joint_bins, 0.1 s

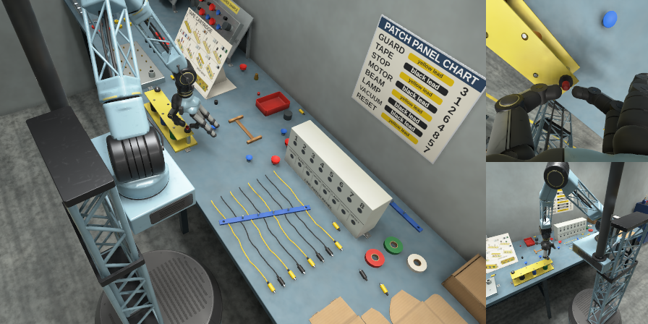R joints -77 43 -36 131 64 27 35, 393 340 115, 0 0 -100, 67 -74 0, 16, tips 0 -21 158, 30 121 160, 0 18 160, -30 124 158. Torso joints 673. Base. Camera -128 -698 1228, 41 51 -76, 82 -57 6

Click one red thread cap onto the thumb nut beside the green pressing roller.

130 129 131 128 131 126 125 28 128 128 128 128 128 128 128 128 128 128 128 128 128 128 128 128
